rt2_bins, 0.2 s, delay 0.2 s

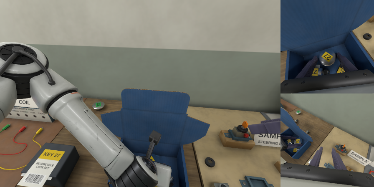R 443 -276 1054, 53 29 -80, 45 -89 -2, 40. L 414 12 847, 57 -9 -82, -16 -99 0, 85. Base. Camera 158 13 1323, 82 12 -56, 15 -99 0

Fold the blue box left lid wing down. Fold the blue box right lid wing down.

0 128 128 128 128 128 128 176 128 128 152 128 128 128 85 128 128 128
